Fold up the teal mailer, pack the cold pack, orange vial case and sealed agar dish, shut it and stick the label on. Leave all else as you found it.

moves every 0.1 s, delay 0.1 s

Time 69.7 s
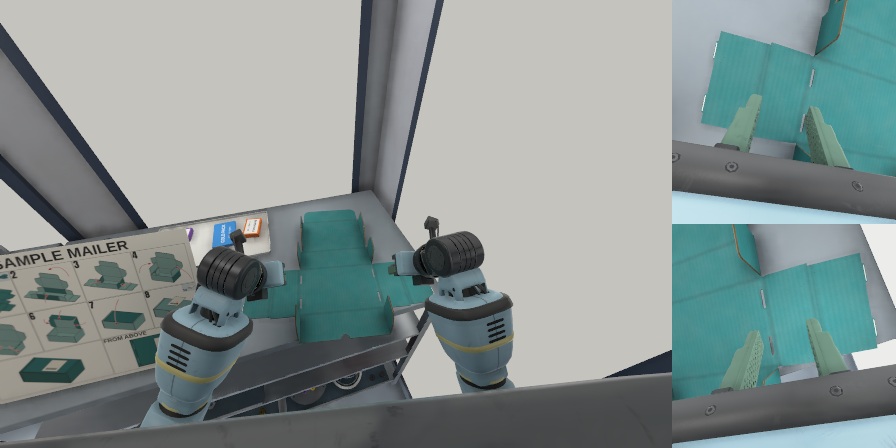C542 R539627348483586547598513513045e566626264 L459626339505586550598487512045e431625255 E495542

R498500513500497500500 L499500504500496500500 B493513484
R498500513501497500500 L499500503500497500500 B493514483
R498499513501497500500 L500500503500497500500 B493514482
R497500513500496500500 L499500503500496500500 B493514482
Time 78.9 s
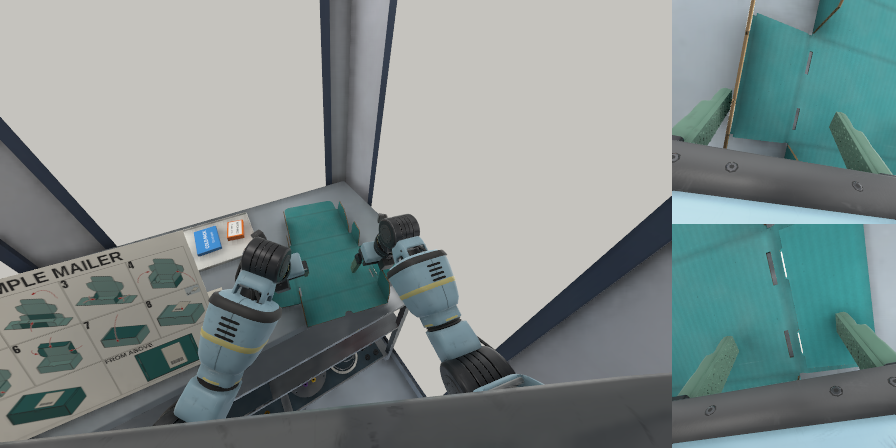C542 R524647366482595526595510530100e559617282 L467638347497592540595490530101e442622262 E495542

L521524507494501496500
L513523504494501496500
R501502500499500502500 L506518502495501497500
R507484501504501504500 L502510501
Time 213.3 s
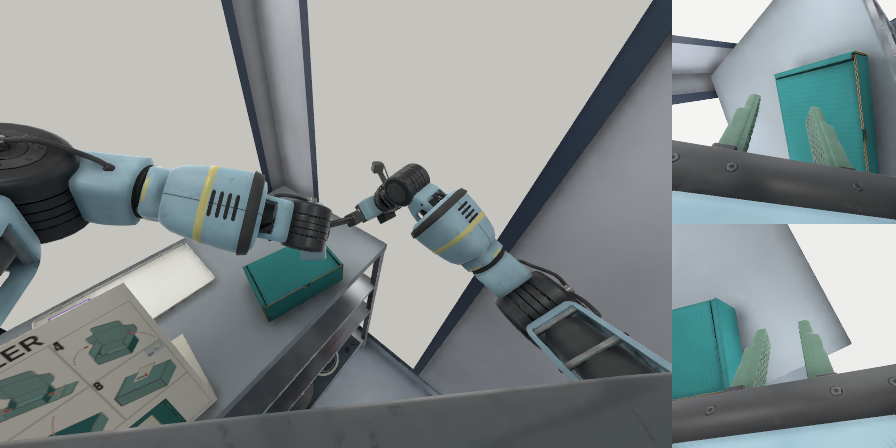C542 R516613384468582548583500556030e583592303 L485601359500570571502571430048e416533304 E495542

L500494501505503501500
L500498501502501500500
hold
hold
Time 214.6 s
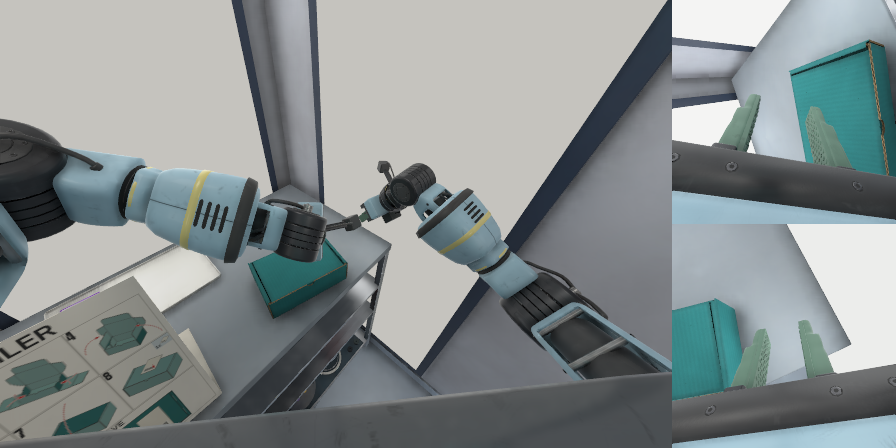C542 R521614385469582549585500553030e585592302 L485599359501567574499574433048e415532304 E495542

R515499502500503500500 B495499514
R516500502500503500500 B495500515
R517501503500503500500 B494500516
R518500503500504500500 B494500517
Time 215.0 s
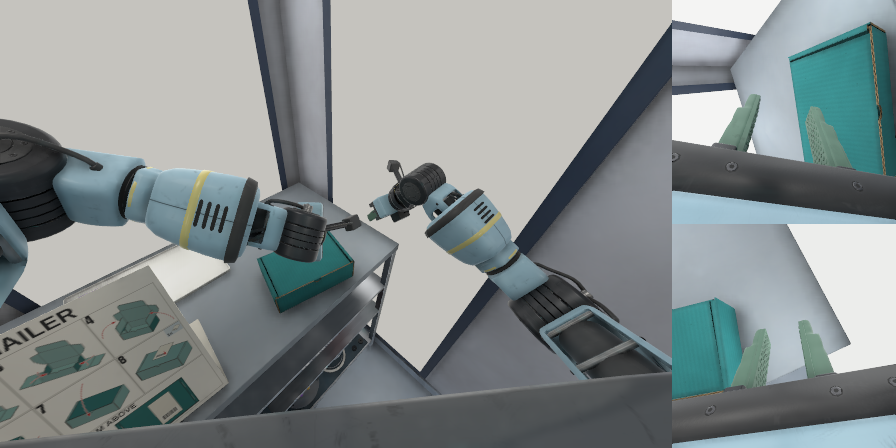C542 R528614386472582550587500549030e589592301 L485599359501567574499574433048e415532304 E495542

R520499502500504500500 B493500519
R521500502500504500500 B493499520
R521501502500504500500 B492499521
R522500502500504500500 B492499522
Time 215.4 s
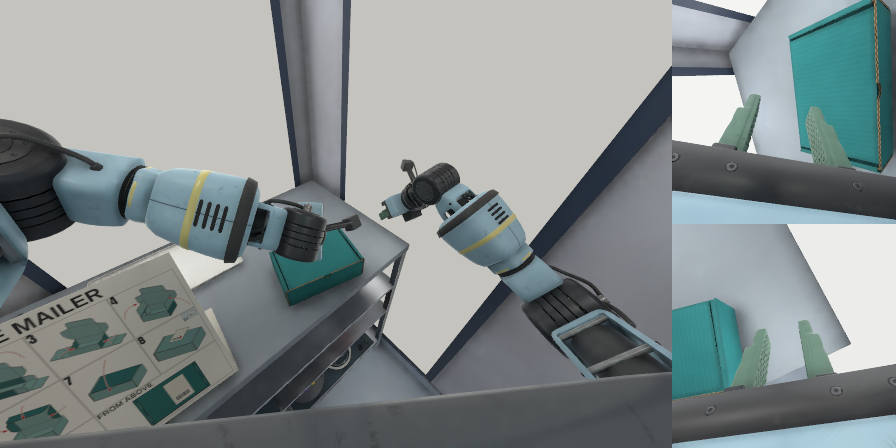C542 R537614387475582552590500544030e593592299 L485599359501567574499574433048e415532304 E495542

R523500501500505500500 B492500522
R524499501500505500500 B492500523
R525500501500504500500 B492499523
R525500500500504500500 B492499524
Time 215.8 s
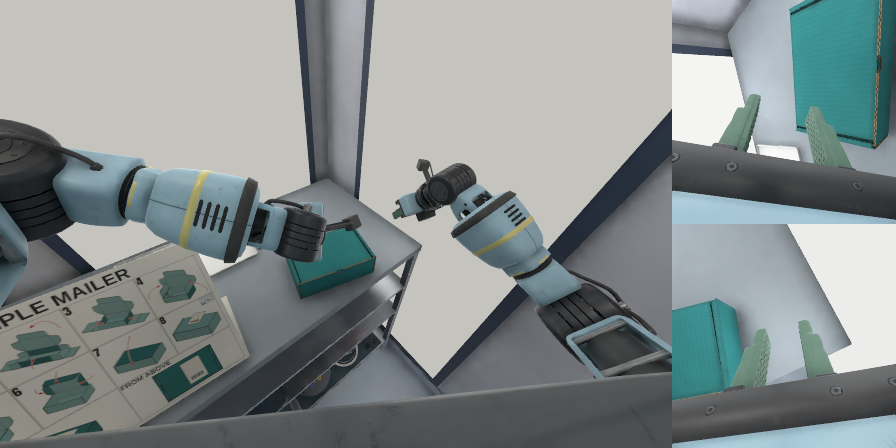C542 R548613388478582553593500538030e599592296 L485599359502567574499574433048e415532304 E495542

R526501500500505500500 B492499524
R525501499500505500500 B491500525
R525500499500505500500 B491500524
R524499498500505500500 B491499524
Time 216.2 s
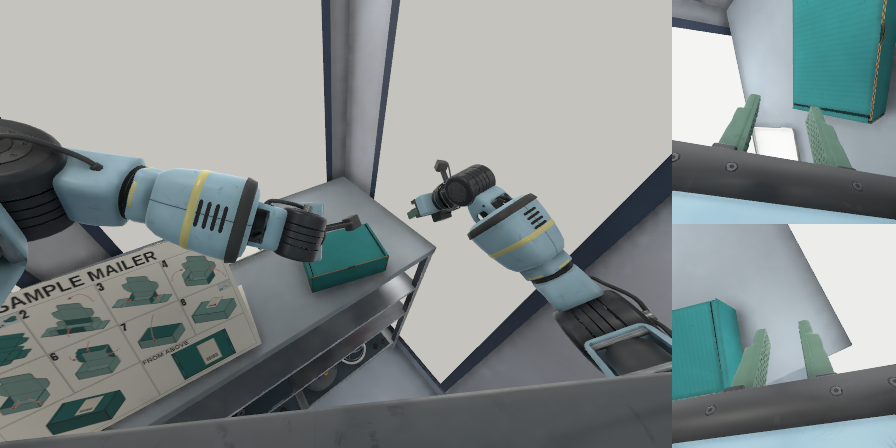C542 R559614388482582555595500531030e604592293 L485599359501567574499574433048e415532304 E495542

R525500498500505500500 B492499524
R525501498500505500500 B492499524
R524500498500505500500 B492500523
R523500497500504500500 B492500523
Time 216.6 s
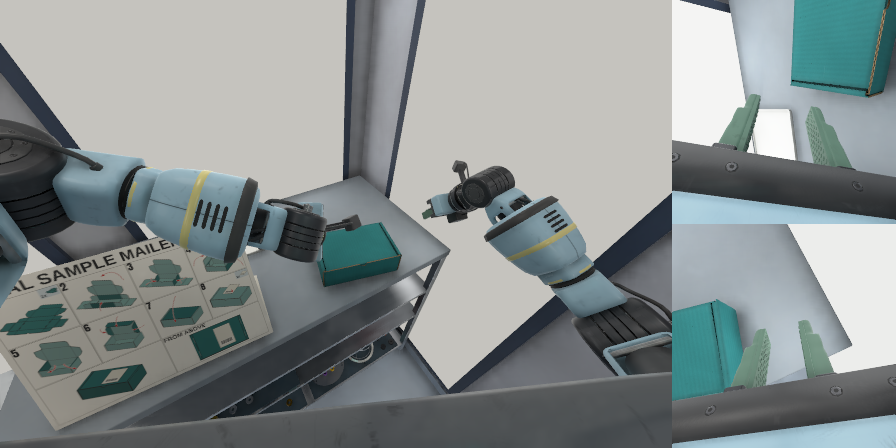C542 R571614387487582556597500523030e609591289 L485599359501567574499574433048e416532305 E495542

R523499496500504500500 B492499522
R522500496500504500500 B492499521
R521501496500504500500 B492500520
R519500496500504500500 B493500519
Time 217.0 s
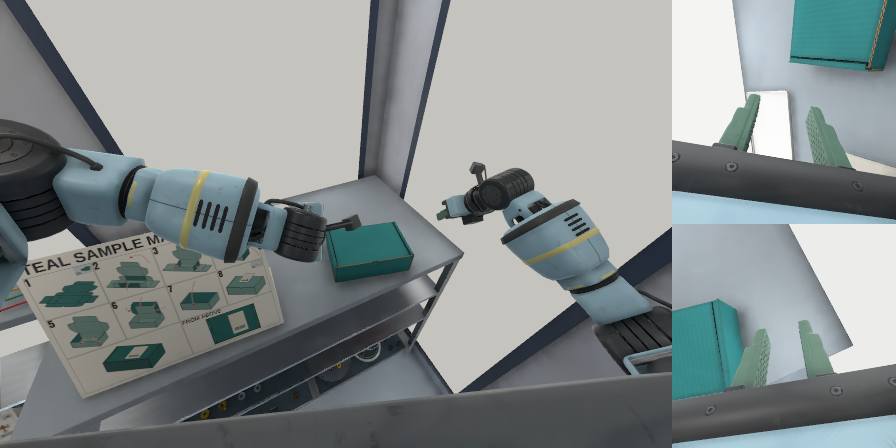C542 R579614385490582557598500518030e613590286 L485599359501567574499574433048e415532304 E495542

R517499496500504500500 B494499518
R517500496500503500500 B494499517
R517501497500503500500 B494500516
R515501497500503500500 B495500515
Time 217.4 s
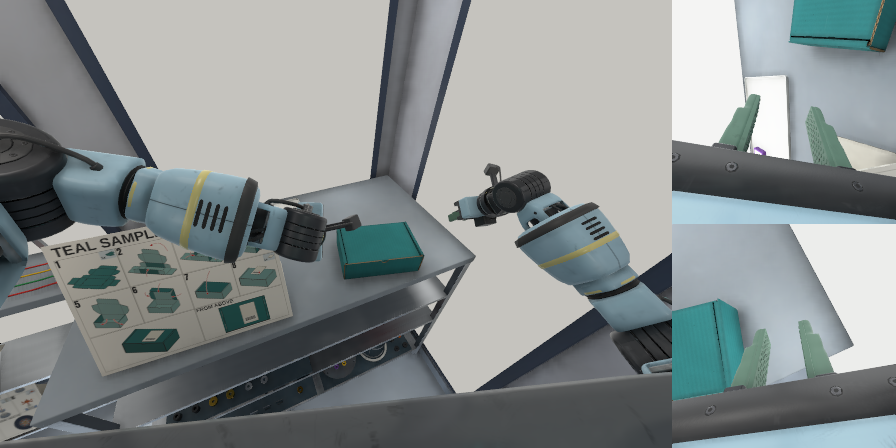C542 R587614383493582557599500512030e617589282 L485599359501567574499574433048e415532305 E495542

R512500496500503500500 B496500513
R511500497 B496500511
R510500498499502500500 B496500510
R509500497 B497499509
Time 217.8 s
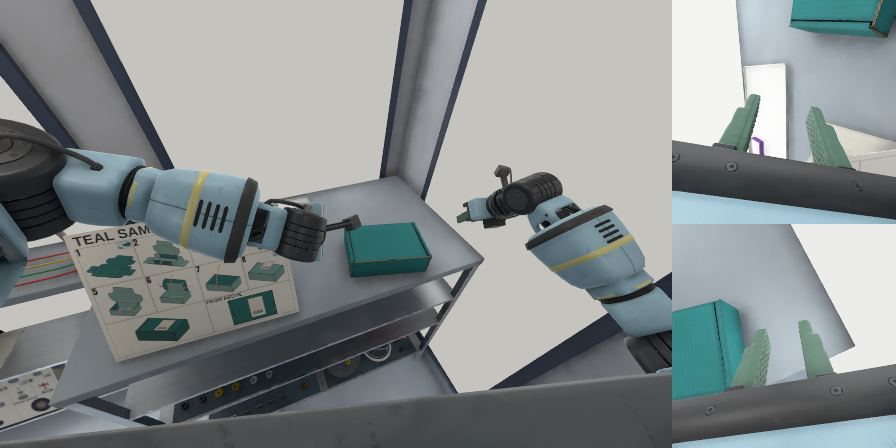C542 R592614382495582557600500509030e619589281 L485599359501567574499574433048e415532304 E495542

R507500498500501500500 B498499507
R505501499500501500500 B498500505
R503501500
B499500501
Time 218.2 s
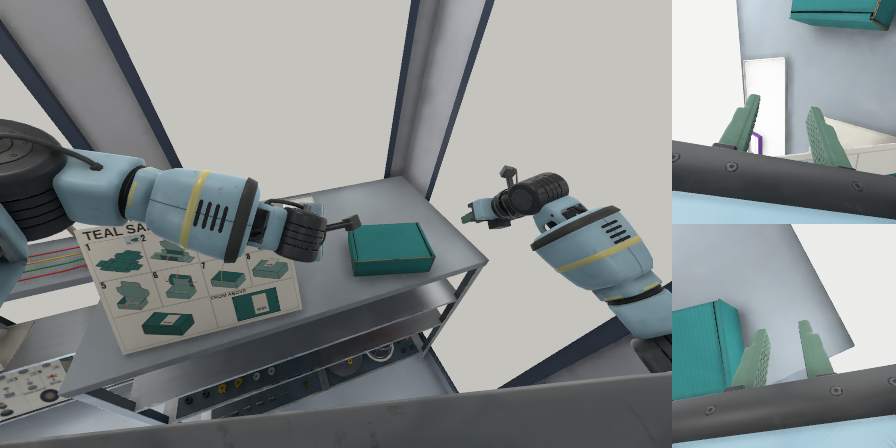C542 R594614382495582557600500507030e620588280 L485599359501567574499574433048e415532304 E495542

hold
hold
hold
R500500500
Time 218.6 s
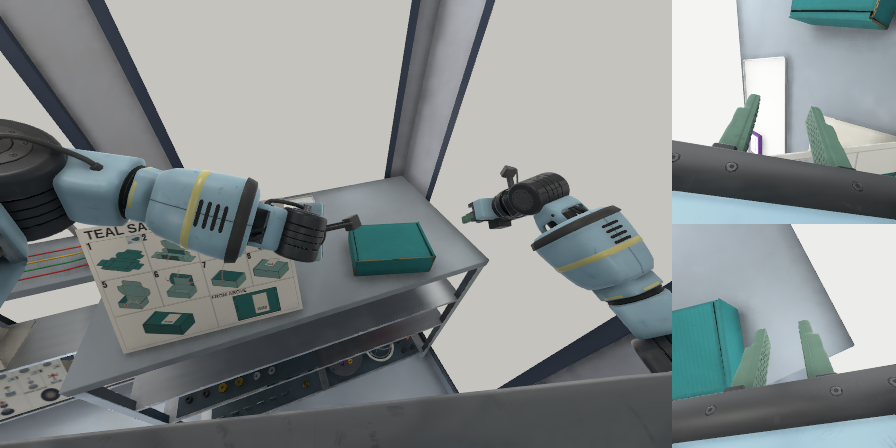C542 R594613382495582557600500507030e620588280 L485599359501567574499574433048e415532304 E495542

hold
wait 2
Le495512501
L501500500e489529501
L500500500e487539500
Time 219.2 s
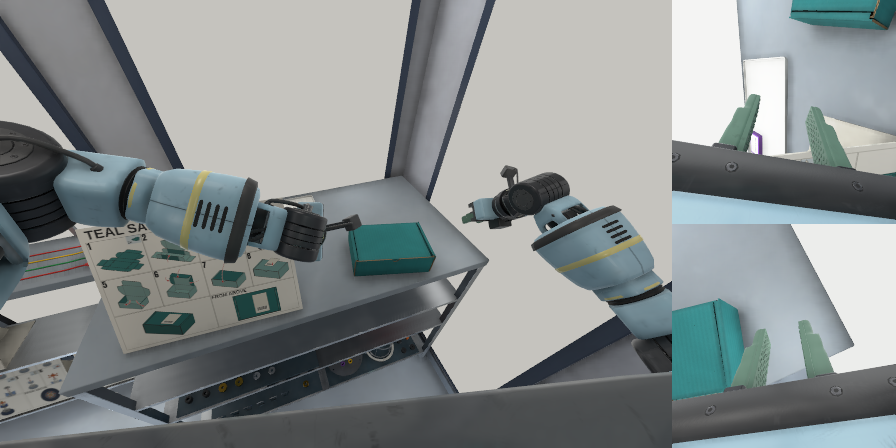C542 R594614381495582557600500507030e620588280 L485599359501567574499574433048e413538304 E495542

L499498501e489541499
Le492542498
L500500501501500500500e495542496
Le498541494
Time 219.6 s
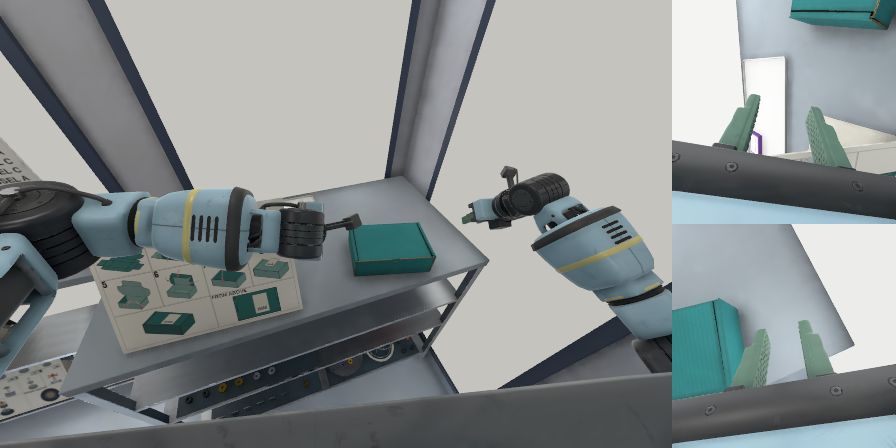C542 R594614381495582557600500507030e620588279 L485599359501567574498574433048e409556303 E495542

L500499500e501540493
Le503540492
L500499500501499500500e506539490
Le509539489
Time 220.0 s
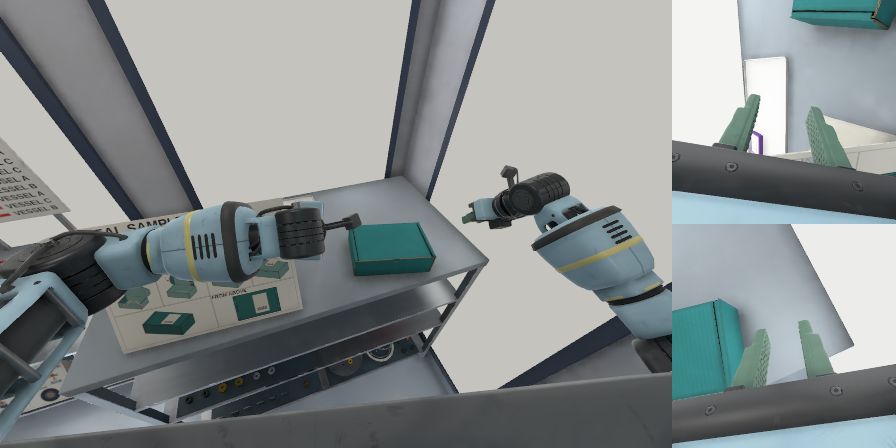C542 R594613382495582557600500507030e620588280 L485599359501567574498574433048e410573299 E495542

L500499501e511538488
Le514537487
Le516536485
L500499500e519534484
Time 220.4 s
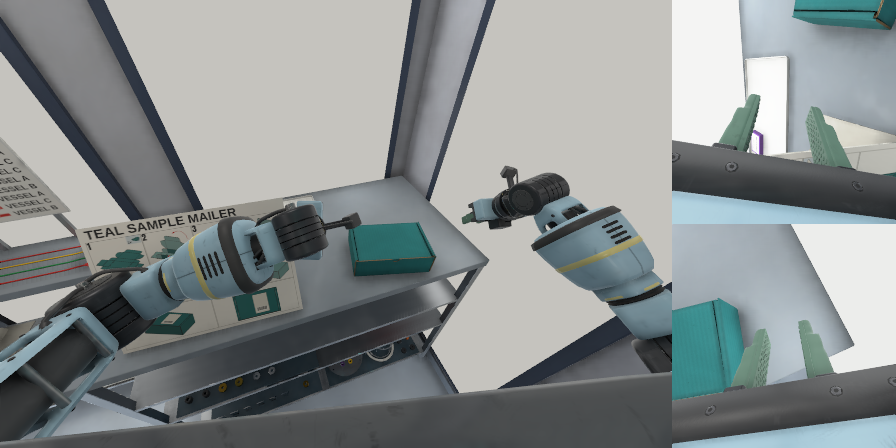C542 R594614381495582557600500507030e620588280 L485599359501567574498574433048e416589294 E495542

L500500500e521532483
L500499500501499500500e524530482
Le526528482
L499500500e525524483
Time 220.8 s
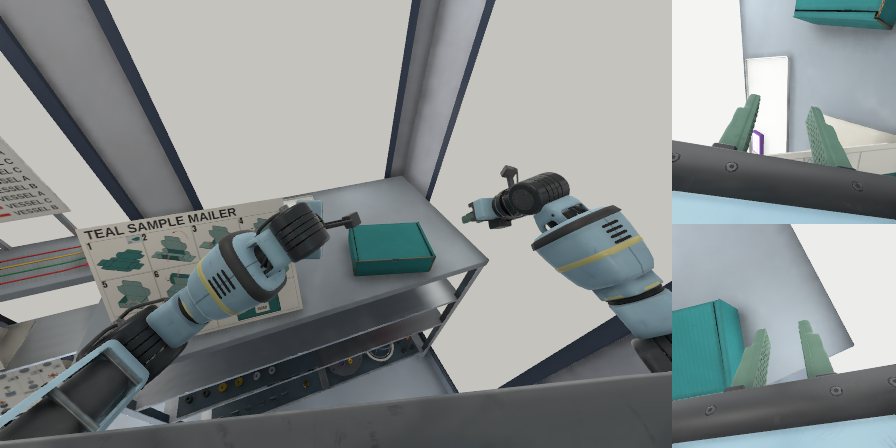C542 R594613382495582557600500507030e620588280 L485599359501567574499574433048e427603286 E495542

Le516514489
hold
hold
hold
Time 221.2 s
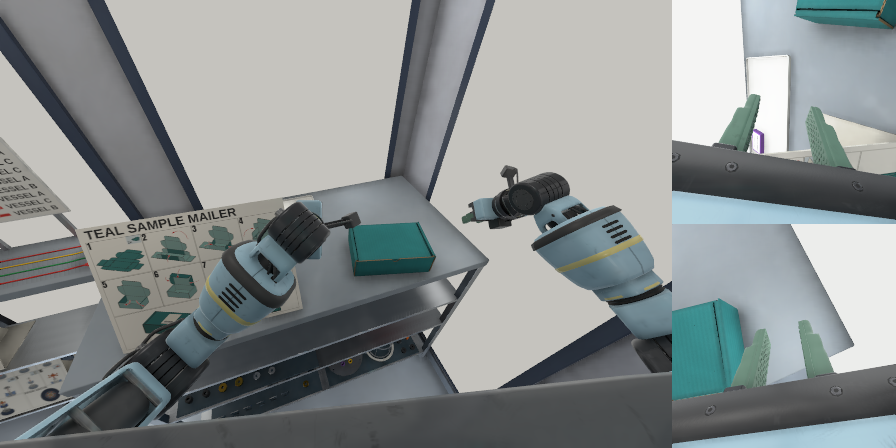C542 R594613382495582557600500507030e620588280 L485599359501567575498575433048e431606284 E495542

hold
L494489505502500499488
L487477511505501498500
L481467516508501497500
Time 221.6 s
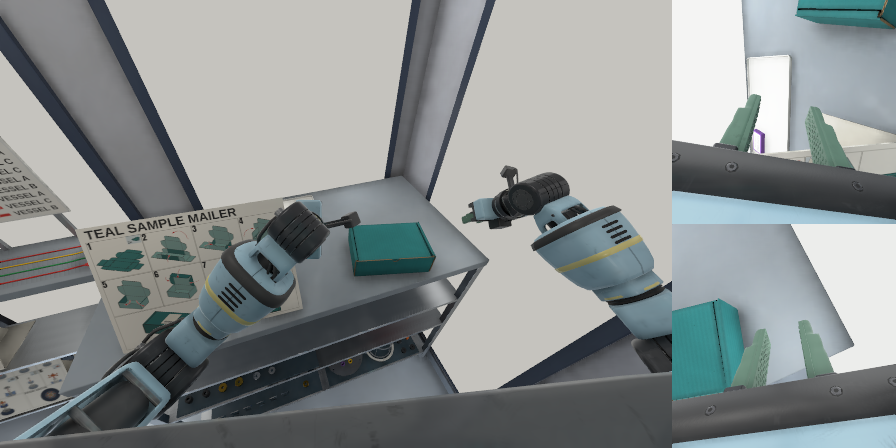C542 R594614382495582557600500507030e620588280 L483596360502565576499576435036e429605285 E495542

L477461519510501497500
L476458520510502496500
L474458519510502496500
L467464515509501497500
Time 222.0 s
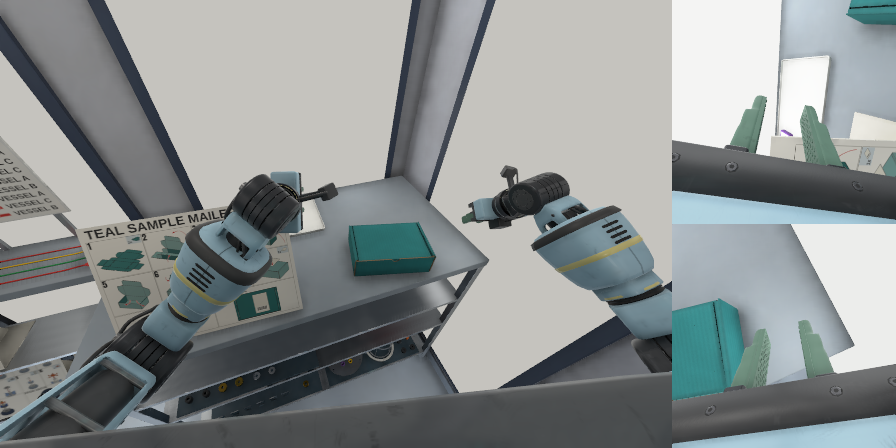C542 R594614382495582557600500507030e620588280 L472577369508552585503585448036e421599288 E495542

L460471510507500497500
L454476507506500497500
L453480505505500497500
L451483503505500497500
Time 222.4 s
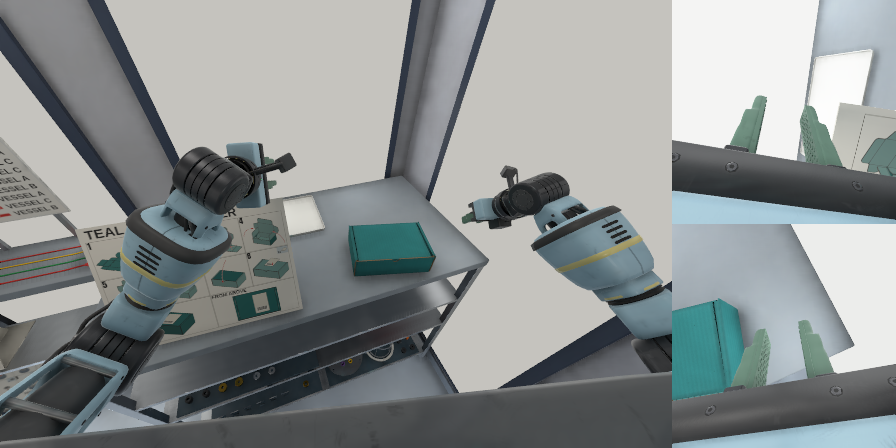C542 R594614382495582557600501507030e620588280 L453565373510543590507590456036e408597286 E495542

L452485502505500497500e472500485
L450489501504500497500e473501483
L449492501503500497500
L449496500502500498500
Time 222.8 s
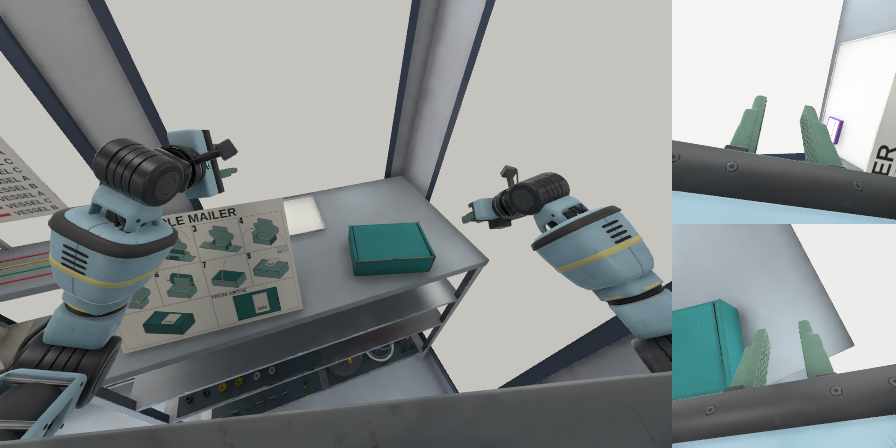C542 R594614382495582557600501507030e620588280 L431560373512537592511592462036e395597278 E495542

L450497499501500498500
L450500498501501497500
L449500498e478498478
L448501498501500498500e481498480
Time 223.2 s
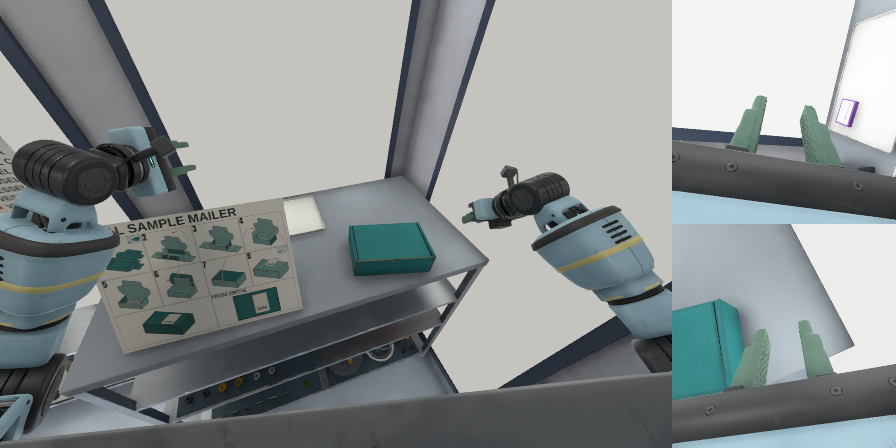C542 R594614382495582557600501507030e620588280 L412560372514535593514592463036e384595269 E495542

L449501498501500497500e481496481
L449504497501500497500e482496481
L449503496501500498500e484496482
L449507495501500498500e486496483
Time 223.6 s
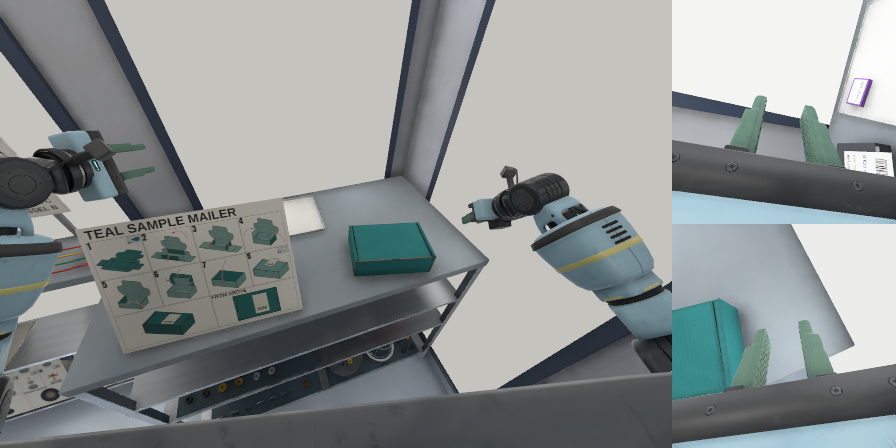C542 R594613381495582557600500507030e620588280 L387560370516532593518592465036e376593261 E495542

L450510494500500497500e488496484
L452513493499500497500e490496485
L452516492499500497500e492496487
L454521491498500497500e494498489
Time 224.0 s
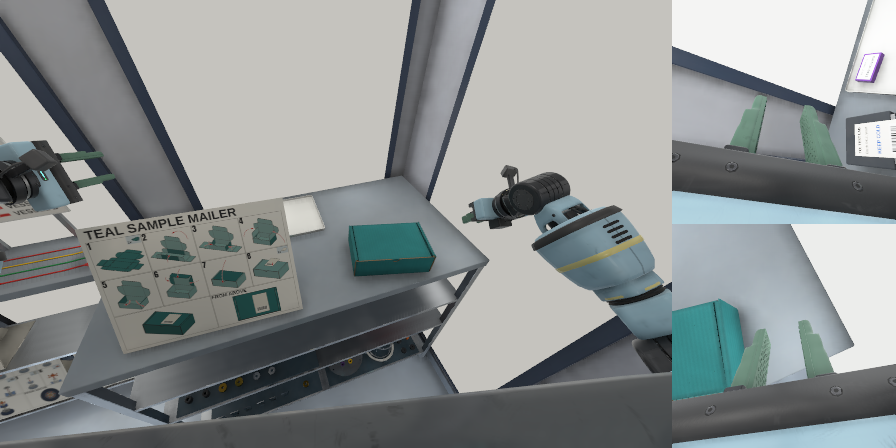C542 R594613382495582557600500507030e620588280 L368564368518531593521591465036e372592254 E495542

L455523490498500496500
L460529491498500496500
L465533491498500496500
L478541493497500496500
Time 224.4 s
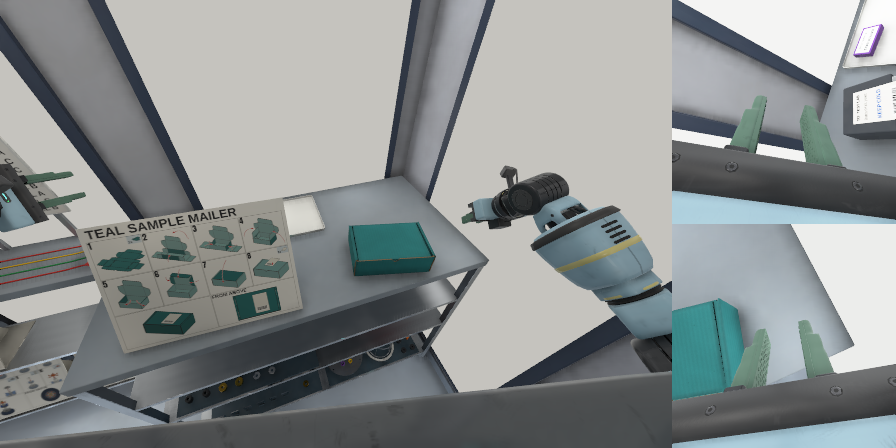C542 R594614382495582557600500507030e620588280 L349576364520532592526589463036e371592251 E495542

L491549496497500496500
L502552498497500496500
L508550499497500496500
L508542499498500497500
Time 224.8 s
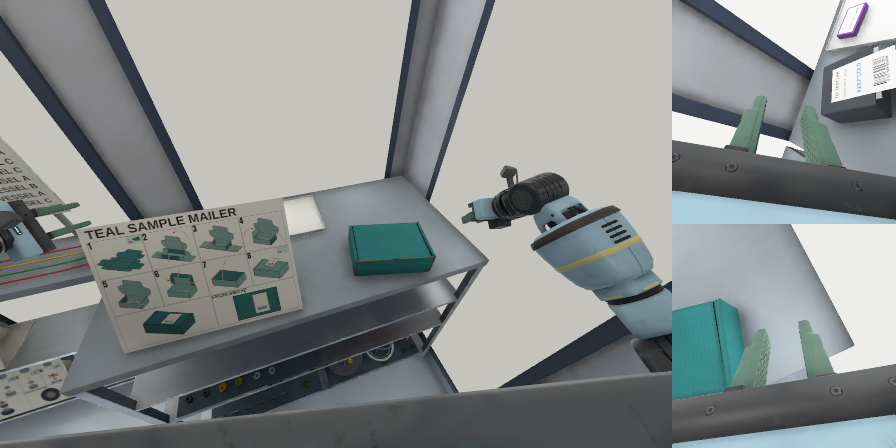C542 R594614382495582557600500507030e620588280 L347599362523535591532585459036e375599249 E495542

L506533499498499497500
L503517500
L501506500
hold
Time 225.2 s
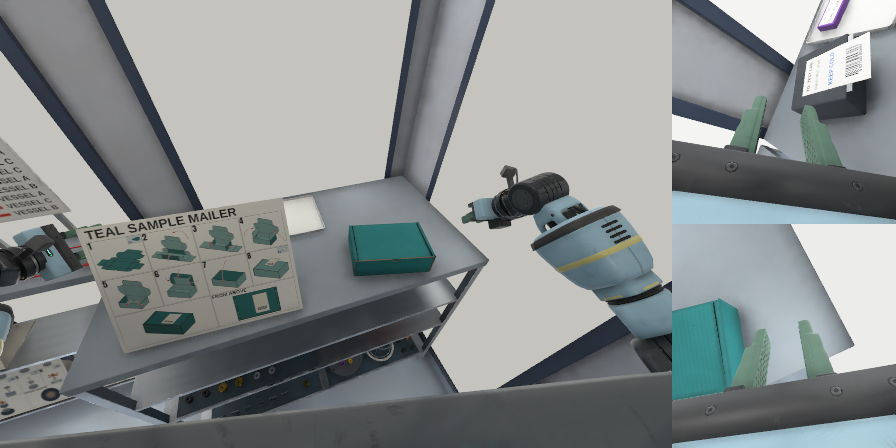C542 R594614382495582557600500507030e620588280 L348608362523536590535584458036e377602248 E495542

L501500500
L501501500500501500500
L505507498503503500500
L510514495506506500500
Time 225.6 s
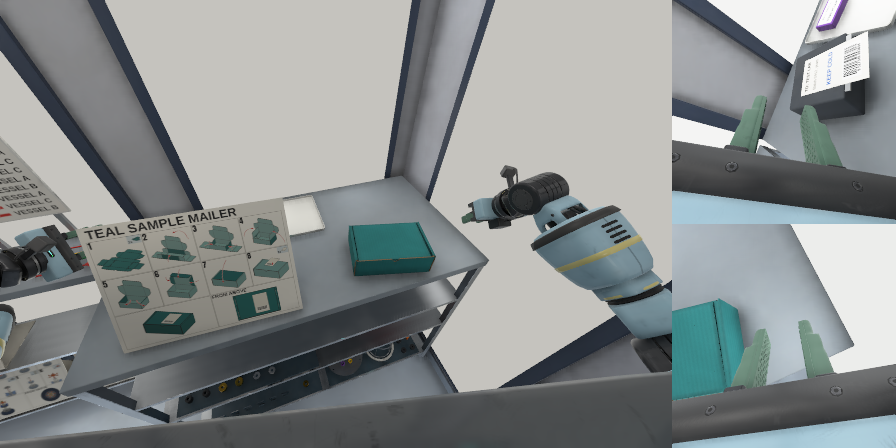C542 R594614382495582557600500507030e620588280 L349609361525534591534584459036e378603248 E495542

L515523492508509500500
L517528492509511501500
L517528495508510501500
L516525499507507501500
